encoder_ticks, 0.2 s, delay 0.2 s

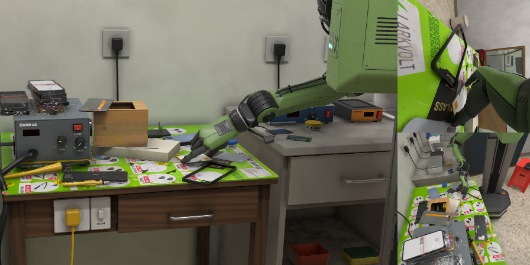R joints -34 47 123 -33 -11, 388 -347 14, 48 -52 -71, 74 68 1, 56, tips 14 -2 125, 14 94 126, 6 44 66, -10 41 59. Torso joints 598. Camera 461 1363 527, -4 -97 -25, -100 3 3
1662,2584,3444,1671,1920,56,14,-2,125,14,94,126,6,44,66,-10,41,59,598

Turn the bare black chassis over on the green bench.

1619,2648,3412,1796,1904,42,15,1,126,15,91,127,6,44,67,-10,41,59,597
